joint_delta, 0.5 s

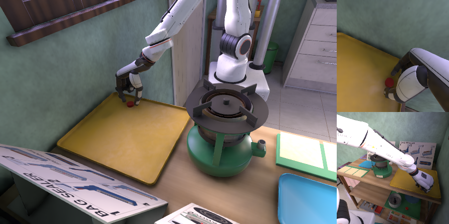R joints 46 6 123 -63 37 98, 397 -449 34, 23 -6 -97, -27 -96 0, 26, tips 21 33 177, 22 99 179, 9 62 105, -14 57 94, -30 55 84. Torso joints 395. Base. Camera 1012 -121 527, -73 -19 -65, -19 98 -6

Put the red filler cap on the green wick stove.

R499506503485495521498t500501500i499498500m500500500r500500500l500500500 B500500500
